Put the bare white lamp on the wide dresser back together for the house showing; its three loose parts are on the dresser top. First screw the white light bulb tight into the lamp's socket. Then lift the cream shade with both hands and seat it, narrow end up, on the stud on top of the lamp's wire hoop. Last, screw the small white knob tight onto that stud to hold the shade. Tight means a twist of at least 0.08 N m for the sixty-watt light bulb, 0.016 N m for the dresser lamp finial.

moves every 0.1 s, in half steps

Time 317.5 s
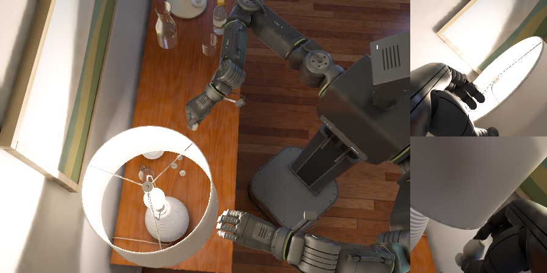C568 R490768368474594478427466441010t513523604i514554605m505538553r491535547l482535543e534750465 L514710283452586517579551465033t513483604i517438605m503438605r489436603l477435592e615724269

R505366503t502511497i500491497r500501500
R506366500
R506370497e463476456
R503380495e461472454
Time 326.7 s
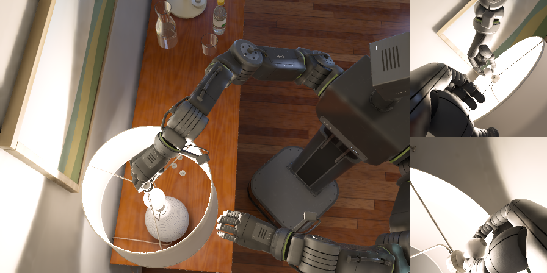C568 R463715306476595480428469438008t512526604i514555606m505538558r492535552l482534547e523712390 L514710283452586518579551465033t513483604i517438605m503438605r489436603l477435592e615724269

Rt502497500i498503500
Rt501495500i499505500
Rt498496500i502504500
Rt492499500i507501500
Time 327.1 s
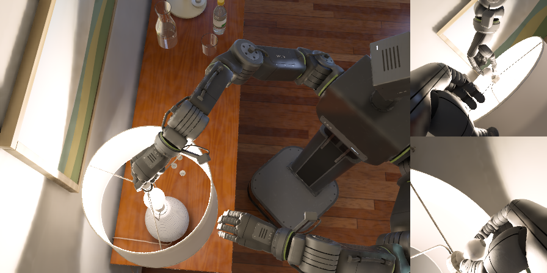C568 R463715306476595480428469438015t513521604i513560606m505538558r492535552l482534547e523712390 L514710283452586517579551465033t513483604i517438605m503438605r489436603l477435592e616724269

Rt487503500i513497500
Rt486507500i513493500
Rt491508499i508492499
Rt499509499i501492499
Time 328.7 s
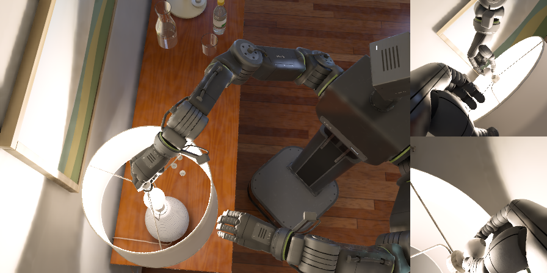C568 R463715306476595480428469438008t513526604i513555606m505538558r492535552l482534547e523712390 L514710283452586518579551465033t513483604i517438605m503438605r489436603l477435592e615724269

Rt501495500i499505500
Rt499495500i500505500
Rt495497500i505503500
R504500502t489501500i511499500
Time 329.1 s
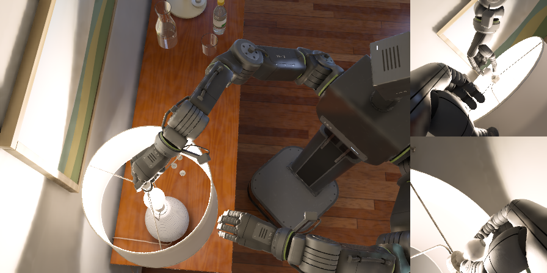C568 R463715306476595480428469438016t512521604i514560606m505538558r492535552l482534547e523712390 L514710283452586517579551465033t513483604i517438605m503438605r489436603l477435592e616724269

Rt486506500i514494500
Rt489508499i510492499
Rt496509499i504492499
Rt503509499i497492498
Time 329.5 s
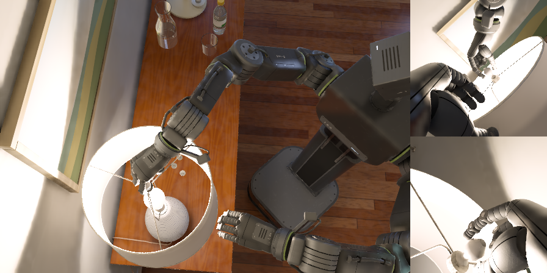C568 R463715306476595480428469438005t498528604i527553605m505538558r492535552l482534547e523712390 L514710283452586518579551465033t513483604i517438605m503438605r489436603l477435592e615724269

Rt507509499i494491498
Rt508505500i495494499
hold
Rt508504500i496495498
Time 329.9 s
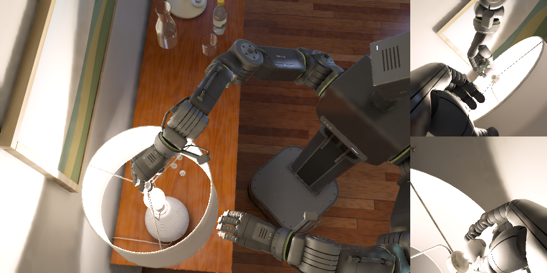C568 R463715306476595480428469438001t501531604i524551606m505538558r492535552l482534547e523712390 L514710283452586518579551465033t513483604i517438605m503438605r489436603l477435592e615724269

Rt508504499i495495497
Rt509504498i495494497
Rt509504498i494494497
Rt510505498i495493498
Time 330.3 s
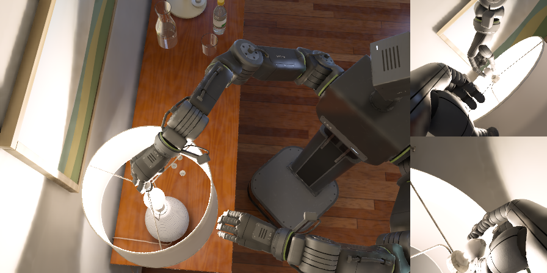C568 R463715306476595480428469438005t505528604i520554605m505538558r492535552l482534547e523712390 L514710283452586518579551465033t513483604i517438605m503438605r489436603l477435592e615724269

Ri495493498
Rt508507498
Rt502499500i497501500
Rt500496500i499504500
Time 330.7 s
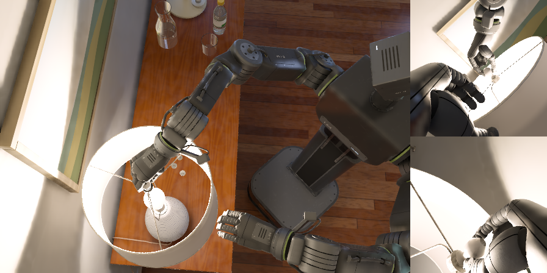C568 R463715306476595480428469438009t511525604i515556606m505538558r492535552l482534547e523712390 L514710283452586518579551465033t513483604i517438605m503438605r489436603l477435592e615724269

Rt499495500i500505500
Rt497497500i503503500
Rt493500500i508500500
Rt489505500i511495500
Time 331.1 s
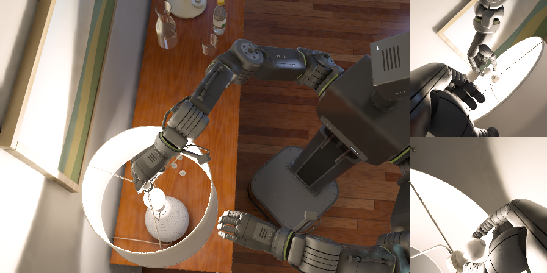C568 R463715306476595480428469438015t508521604i518560606m505538558r492535552l482534547e523712390 L514710283452586517579551465033t513483604i517438605m503438605r489436603l477435592e615724269

Rt489507500i511493500
Rt494508499i505493499
Rt501508500i499492499
Rt507509499i495491498
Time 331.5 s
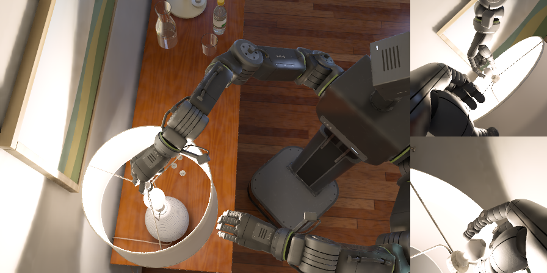C568 R463715306476595480428469438003t498529604i527551605m505538558r492535552l482534547e523712390 L514710283452586518579551465033t513483604i517438605m503438605r489436603l477435592e615724269

Rt508508499i494491498
Rt508504500i496494499
Rt507504500i496495498
hold
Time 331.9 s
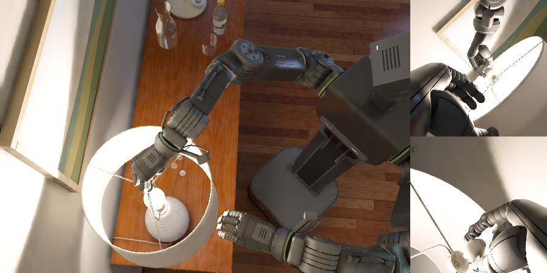C568 R463715306476595480428469438001t502530604i524551606m505538558r492535552l482534547e523712390 L514710283452586518579551465033t513483604i517438605m503438605r489436603l477435592e615724269

hold
Rt506505499
Ri497494498
Rt507505499
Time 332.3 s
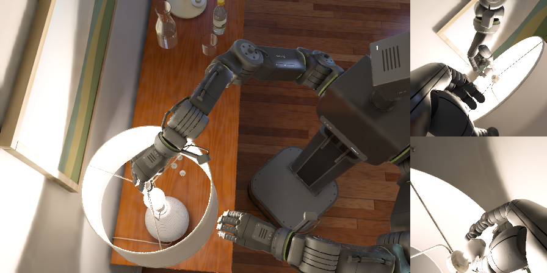C568 R463715306476595480428469438002t502530604i524552606m505538558r492535552l482534547e523712390 L514710283452586518579551465033t513483604i517438605m503438605r489436603l477435592e615724269

Ri496494498
hold
Rt502504499i498495498
Rt498500499i502500499
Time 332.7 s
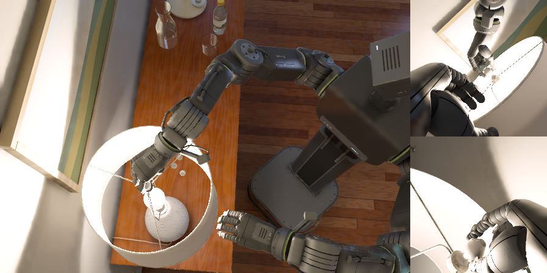C568 R463715306476595480428469438004t503529604i522553606m505538558r492535552l482534547e523712390 L514710283452586518579551465033t513483604i517438605m503438605r489436603l477435592e615724269

Rt496497500i504503500
Rt498496500i502504500
Rt503494500i497505500
Rt508494500i492505500
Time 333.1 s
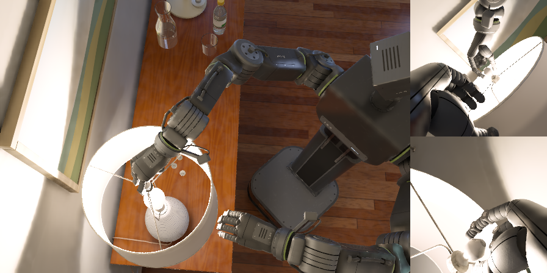C568 R463715306476595480428469438010t501525604i524557605m505538558r492535552l482534547e523712390 L514710283452586518579551465033t513483604i517438605m503438605r489436603l477435592e615724269

Rt510495500i490504500
Rt499501500i501500500
Rt502499500i498500500m500499503r500500501l500500501
Rt504498500i496499500m500499504r500500502
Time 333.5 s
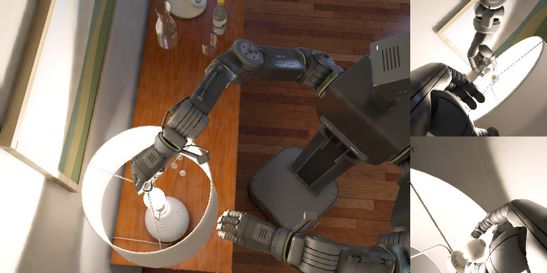C568 R463715306476595480428469438014t506522604i519560606m505537559r492535552l481534547e523712390 L514710283452586518579551465033t513483604i517438605m503438605r489436603l477435592e615724269

Ri494500500l500500501
Rt504505501i496498500m500500502r500499503l501499502
Rt502504501i499495500
Rt501505500i500495500
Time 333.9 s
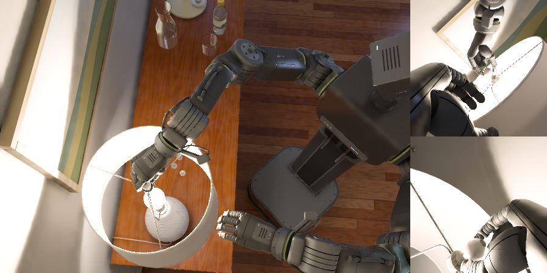C568 R463715306476595480428469438012t512523605i513558606m505537562r492534555l482533550e523712390 L514710283452586518579551465033t513483604i517438605m503438605r489436603l477435592e615724269

Rt500506500i500494500
Rt500504500i500499500
Rt500505498i500494498r500500499
Rt501508497i501490497m500500497r500500497l500500498
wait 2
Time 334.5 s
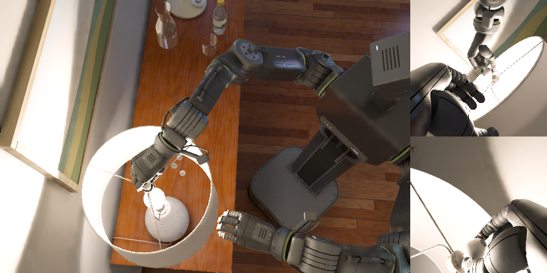C568 R463715306476595480428469438008t513525604i512555605m506537560r492534553l482533548e523712390 L514710283452586518579551465033t513483604i517438605m503438605r489436603l477435592e615724269

Rt501506499i501494499m500500497r500500498l501500498
Rt500506499
Rr500501498l500501498
hold
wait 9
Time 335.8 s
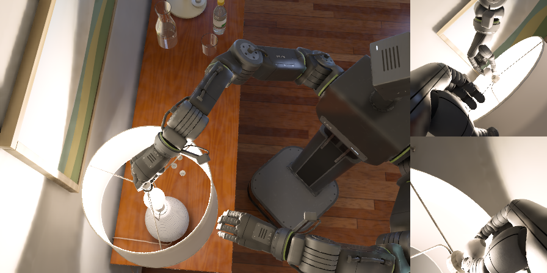C568 R463715306476595480428469438009t512525605i513556606m506537557r492535551l482534546e523712390 L514710283452586518579551465033t513483604i517438605m503438605r489436603l477435592e615724269

hold
Rt500503499i500497499m500500501r500500501l500500501
Rt500496500i500504500m500500502r500500502
Rt499495500i502505500m500500503l500500502
Rt494497500i506503500r500500502
Rt489502500i511498500m500500502r500500502l500500502
Rt486506500i512494500m500500502r500500502
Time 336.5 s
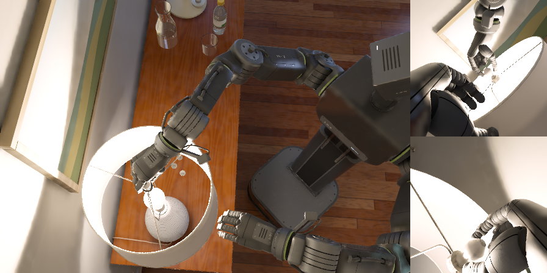C568 R463715306476595480428469438014t507521605i519559606m506537560r492535553l482534548e523712390 L514710283452586517579551465033t513483604i517438605m503438605r489436603l477435592e615724269

Rt491507500i509493500
Rt498508500i502493500r500500501l501500501
Rt505510500i496491499m500501501r500500501
Rt508510499i494490497
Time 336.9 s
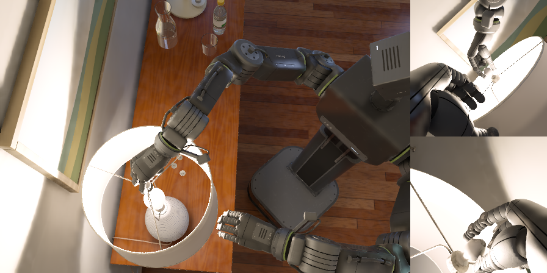C568 R463715306476595480428469438002t500530605i525551606m506537562r492535555l482534549e523712390 L514710283452586518579551465033t513483604i517438605m503438605r489436603l477435592e615724269

Rt508506500i495493498r500500501l500500501
Rt507503500i496495498m500500501
Rt508503499i496495498
Rt508504499i495495498
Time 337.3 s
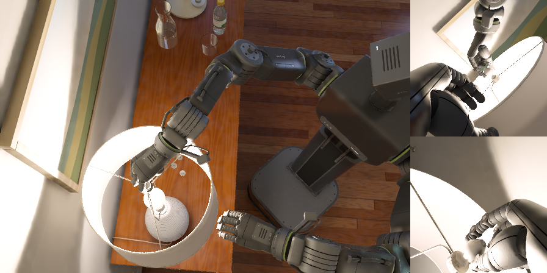C568 R463715306476595480428469438002t503530605i522552606m506538563r492535556l482534550e523712390 L514710283452586518579551465033t513483604i517438605m503438605r489436603l477435592e615724269

Rt509504498i495494497
Rt509505498i494494497
Rt509506498i494493498
Rt508507498
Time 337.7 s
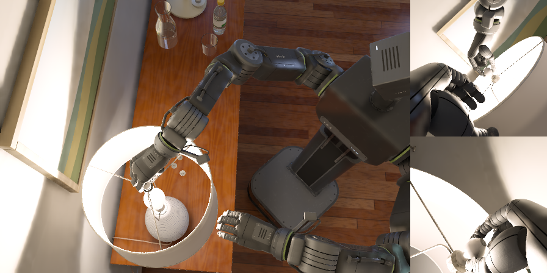C568 R463715306476595480428469438007t509526605i516555606m506538563r492535556l482534550e523712390 L514710283452586518579551465033t513483604i517438605m503438605r489436603l477435592e615724269

Rt507508498
Rt503498500i499502500r500500501
Rt502495500i499505500
Rt500495500i499505500
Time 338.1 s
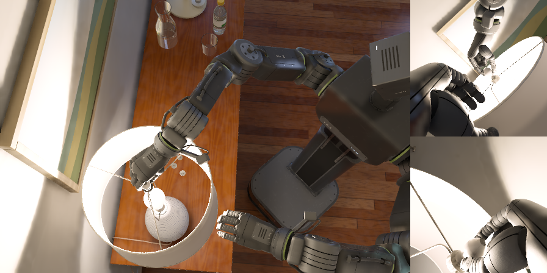C568 R463715306476595480428469438011t514524605i513557606m506538563r492534556l482534550e523712390 L514710283452586517579551465033t513483604i517438605m503438605r489436603l477435592e616724269

Rt496497500i503503500
Rt490500500i509500500
Rt486505500i513496500
Rt487507499i512494499
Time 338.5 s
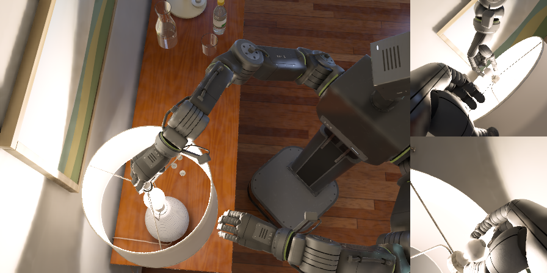C568 R463715306476595480428469438014t505522605i521559606m506538563r492535557l482534550e523712390 L514710283452586518579551465033t513483604i517438605m503438605r489436603l477435592e615724269

Rt494508499i505492499
Rt502509500i499491499
Rt507510499i494490498
Rt509506500
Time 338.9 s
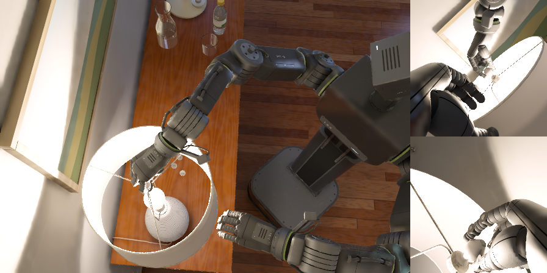C568 R463715306476595480428469438001t500531605i525551606m506538563r492535557l482534550e523712390 L514710283452586518579551465033t513483604i517438605m503438605r489436603l477435592e615724269

hold
Rt508504499i496494498
Rt508505499i496495498
Rt509505499i495495498
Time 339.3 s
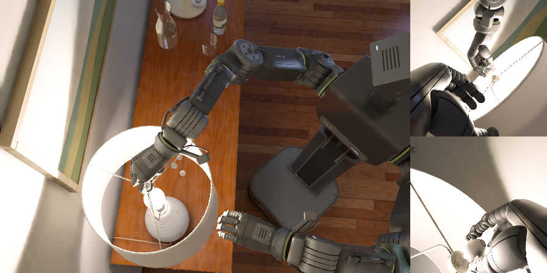C568 R463715306476595480428469438004t503529605i522552606m506538563r492535557l482534550e523712390 L514710283452586518579551465033t513483604i517438605m503438605r489436603l477435592e615724269

Rt509506498i494494497
Rt509506498i494493498
Rt509507498i495492498
Ri497492498
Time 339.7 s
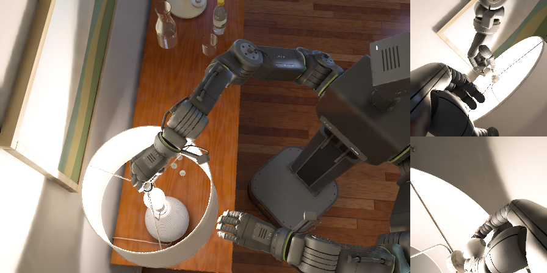C568 R463715306476595480428469438008t510526605i515555606m506538563r492535557l482534550e523712390 L514710283452586518579551465033t513483604i517438605m503438605r489436603l477435592e615724269

Rt503499500i497501500
Rt502497500i498503500
Rt502495500i499505500
Rt499496499i501504499
